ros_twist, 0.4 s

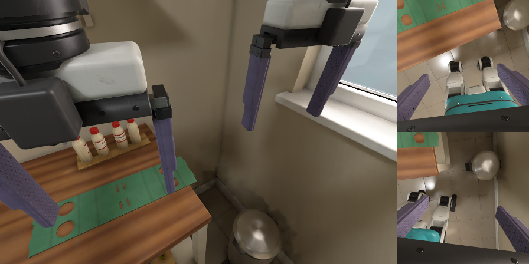R 362 -252 1177, 0 0 -100, 0 -100 0, 128. L 303 36 1152, 0 0 -100, 0 -100 0, 128. Base. Camera 152 -26 1350, 75 -24 -62, -31 -95 0

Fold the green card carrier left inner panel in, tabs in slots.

right_twist: {linear: {x: 0.000, y: -0.002, z: 0.000}, angular: {x: 0.00, y: 0.00, z: 0.00}}
right_gripper: {position: 0.128}
left_twist: {linear: {x: 0.000, y: 0.000, z: 0.000}, angular: {x: 0.00, y: 0.00, z: 0.00}}
left_gripper: {position: 0.128}
cmd_vel: {linear: {x: 0.000, y: 0.000}, angular: {z: 0.364}}
